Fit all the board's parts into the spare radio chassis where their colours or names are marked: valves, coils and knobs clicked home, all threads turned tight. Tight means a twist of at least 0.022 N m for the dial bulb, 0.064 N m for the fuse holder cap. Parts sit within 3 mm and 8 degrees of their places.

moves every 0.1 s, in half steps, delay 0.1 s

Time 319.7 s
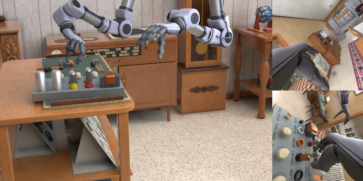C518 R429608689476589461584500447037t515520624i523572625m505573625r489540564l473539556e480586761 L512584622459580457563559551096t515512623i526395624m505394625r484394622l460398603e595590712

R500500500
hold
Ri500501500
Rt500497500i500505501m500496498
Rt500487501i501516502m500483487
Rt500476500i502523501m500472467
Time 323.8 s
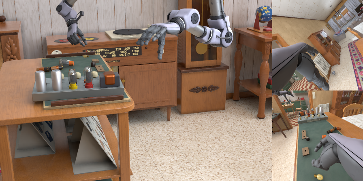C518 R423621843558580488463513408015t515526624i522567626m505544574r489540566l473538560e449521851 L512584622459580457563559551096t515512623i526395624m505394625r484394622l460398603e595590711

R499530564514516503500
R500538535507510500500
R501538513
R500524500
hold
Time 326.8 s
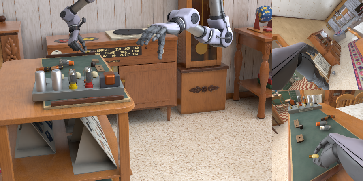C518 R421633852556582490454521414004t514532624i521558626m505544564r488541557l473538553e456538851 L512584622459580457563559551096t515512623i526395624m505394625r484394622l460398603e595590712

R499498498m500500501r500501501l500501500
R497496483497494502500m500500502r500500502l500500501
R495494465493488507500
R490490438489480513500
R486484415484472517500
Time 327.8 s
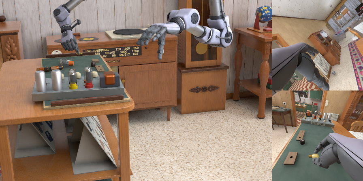C518 R415627817542590489491492401004t515531624i521558625m505544567r488541559l473539553e453532851 L512584622459580457563559551096t515512623i526395624m505394625r484394622l460398603e595590712

R480482383474466523500t502510497i499491497m500500497r500501498
R479482381476468526500t502511497i499489496m500501498l500501498
R480484383477470531500t502512497i499488496m500501498r500501498
R482484382477472535500
R484484386475476536500t503512497
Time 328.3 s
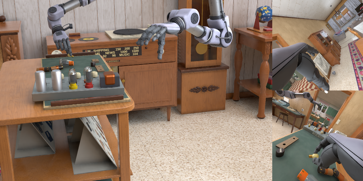C518 R408623785523595479527473408004t514532624i521557626m505545563r488543556l472540551e452544844 L512584622459580457563559551096t515512623i526395624m505394625r484394622l460398603e595591712

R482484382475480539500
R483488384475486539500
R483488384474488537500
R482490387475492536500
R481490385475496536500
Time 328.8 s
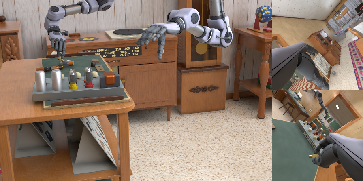C518 R403619755497592461551468420004t515532624i521557626m505545563r488543556l472540551e454559833 L512584622459580457563559551096t515512623i526395624m505394625r484394622l460398603e595591712

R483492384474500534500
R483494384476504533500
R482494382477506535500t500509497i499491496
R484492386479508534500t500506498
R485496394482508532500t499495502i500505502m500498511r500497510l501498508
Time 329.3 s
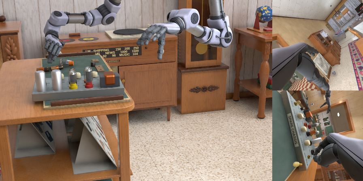C518 R396616719466573441562470427000t516540622i521550623m505545563r488543556l472540551e459575813 L512584622459580457563559551096t515512623i526395624m505394625r484394622l460398603e595591712

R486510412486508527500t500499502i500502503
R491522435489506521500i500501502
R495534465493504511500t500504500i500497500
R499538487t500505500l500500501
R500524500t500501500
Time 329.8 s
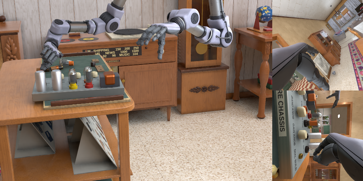C518 R393619701451559436564474427000t515539624i521551626m505543574r489540566l473538559e464583794 L512584622459580457563559551096t515512623i526395624m505394625r484394622l460398603e595590712

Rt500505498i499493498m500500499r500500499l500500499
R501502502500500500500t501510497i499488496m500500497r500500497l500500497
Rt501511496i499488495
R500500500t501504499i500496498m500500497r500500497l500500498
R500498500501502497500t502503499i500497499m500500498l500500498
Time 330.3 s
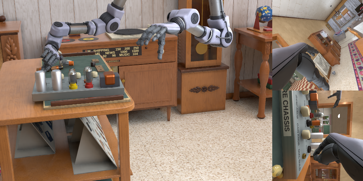C518 R393622701451559436563474427000t514541624i521549625m505543571r489540563l473538557e464583793 L512584622459580457563559551096t515512623i526395624m505394625r484394622l460398603e595590712

R499490503506506491500t501495500i500506501m500500499r500501500l500501500
R499482505512512481500t501482501i502519502m500500503r500500503l500500502
R495474508518518472500t500477500i502525500m500500504r500500504l500500504
R495472510521522469500t500481500i502525500
R495478508518522472500i501512498
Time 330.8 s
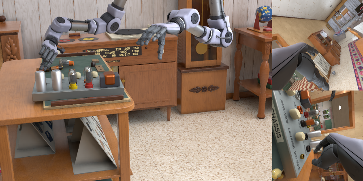C518 R392619702454570445553472420012t515527625i522564627m505543572r489540565l473538558e465583793 L512584622459580457563559551096t515512623i526395624m505394625r484394622l460398603e595590712

R497486507517522473500
R495490508517528471500
R495490510521534469500
R496492512521542466500
R494496513520548467500
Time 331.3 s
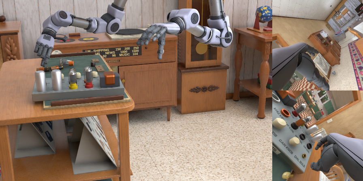C518 R391615706468591472519478404028t515517624i523576625m505543574r489540566l473538560e465584788 L512584622459580457563559551096t515512623i526395624m505394625r484394622l460398603e595590712

R494500513516552469500
R494504513516554472500
R495510515513556476500
R495514515509560480500
R495516515507560484500
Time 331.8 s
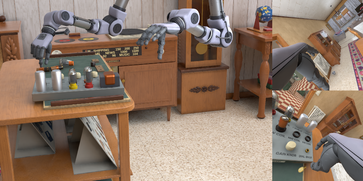C518 R390616711487599497466492406028t515517624i523576625m505543574r489540566l473538560e468585780 L512584622459580457563559551096t515512623i526395624m505394625r484394622l460398603e595590712

R496520516503562486500
R496524516499562491500
R497532518499560494500
R499540517496560498500
R498538513494552501500
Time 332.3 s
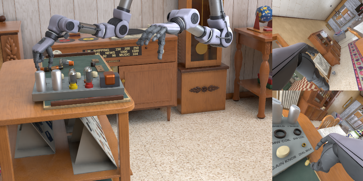C518 R390623716498600501419499441028t515517624i523576625m505543574r489540566l473538560e476587774 L512584622459580457563559551096t515512623i526395624m505394625r484394622l460398603e595590712

R499532510494538501500
R500522507497524502500
hold
R500504500
R500500500500500500500
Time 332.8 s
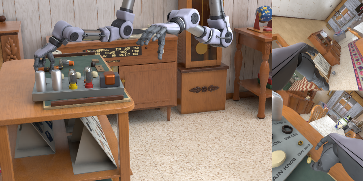C518 R389629718497600498407496464028t515517624i523576625m505543574r489540566l473538560e481589772 L512584622459580457563559551096t515512623i526395624m505394625r484394622l460398603e595590712

R500500500
R500502500498500497500
R497508502492500491500
R493514504483498484500
R491522505479498480500
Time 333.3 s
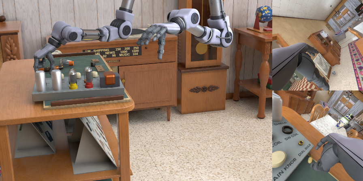C518 R389630718501600494407499464028t515517624i523576625m505543574r489540566l473538560e480589773 L512584622459580457563559551096t515512623i526395624m505394625r484394622l460398603e595590712

R494530506481498481500
R497538502489498490500
R500540500t501504500i500498500
R502532499t501506500i500496500
R502522499t500506500
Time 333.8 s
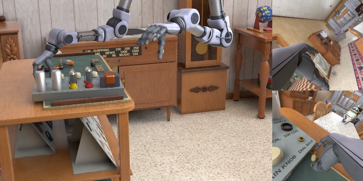C518 R388639718512598483408504462026t515518624i523575625m505543574r489540566l473538560e475588778 L512584622459580457563559551096t515512623i526395624m505394625r484394622l460398603e595590712

R500510500t500504500i500496500
Rt500504500i500496500
Rt500505500i500496500
Rt500505500i500496500
Rt500506500i500496500
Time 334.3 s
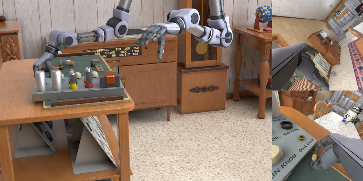C518 R388640718512598483408504462020t515521625i522569625m505543574r489540566l473538560e475587778 L512584622459580457563559551096t515512623i526395624m505394625r484394622l460398603e595590712

Rt500503499i500499500
Rt500507499i500496499m500500499r500500499l500500499
Rt500509498i499494498m500500497r500500497l500500497
Rt500510498
Rm500500497r500500497
Rm500500497r500500497l500500498
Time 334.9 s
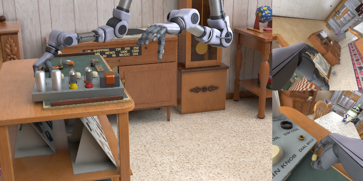C518 R388640718512598483408504462019t515521625i522567625m505543571r489540564l473538557e475587778 L512584622459580457563559551096t515512623i526395624m505394625r484394622l460398603e595590712

Rm500500497l500500498
Rm500500497r500500497l500500498
Rm500500497r500501497l500500498
hold
R501496502
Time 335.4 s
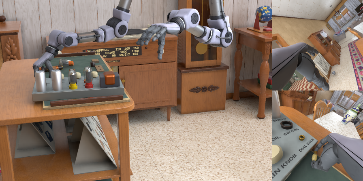C518 R388640718512598483408504462019t515522624i522567625m505543567r489541559l473538554e475587778 L512584622459580457563559551096t515512623i526395624m505394625r484394622l460398603e595590712

R501482502t501509499m500501498r500501499l500501499
R500468500t502507499m500501499
R500464500t502504500i500496500m500501500r500500501
R500474500m500500502l500500501
R500488500499500498500r500499502
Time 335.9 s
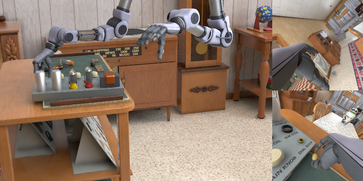C518 R388635718511598483407504462018t515523624i522568625m505544565r488542558l473539553e475588779 L512584622459580457563559551096t515512623i526395624m505394625r484394622l460398603e595590712

Rm500500502
hold
hold
R501502506501498502500
R505502516505494504500
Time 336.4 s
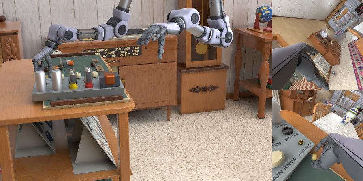C518 R389633718512598483408504462019t515523625i522569626m505544567r488541560l473539554e475588779 L512584622459580457563559551096t515512623i526395624m505394625r484394622l460398603e595590712

R510502531509490506500
R514502546513486511500
R515504552516484511500
R516504553516482511500
R513502544513486511500
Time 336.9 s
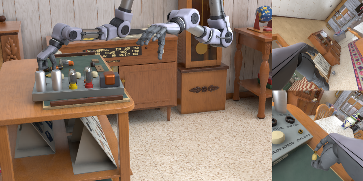C518 R392634729505600495412502452019t515523625i522569626m505544567r488541560l473539554e478589786 L512584622459580457563559551096t515512623i526395624m505394625r484394622l460398603e595590712

R510502531507490507500
R505502516505494504500
R500500507
hold
hold
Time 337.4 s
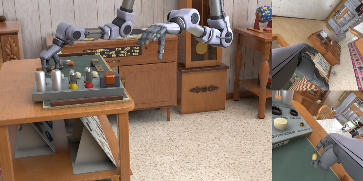C518 R393634736500600501416500446019t515523625i522569626m505544567r488541560l473539554e481589793 L512584622459580457563559551096t515512623i526395624m505394625r484394622l460398603e595590712

R500502500
R500508500
R502514499
R502516499
R500518500497500499500
R500516500
